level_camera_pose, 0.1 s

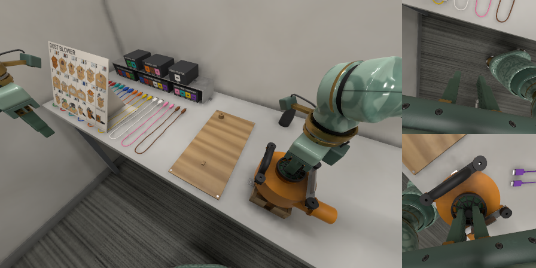R 226 320 186, 6 100 4, 77 -7 64, 14. L -397 269 261, 1 100 0, 88 -1 -48, 30. Base. Head 0 48. Camera 1292, 0 74 67, 100 0 0
R556580297506600504577493564014 L401567315501600500588499452030 B500500500 E500500

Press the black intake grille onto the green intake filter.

R557580297506600504577493564000
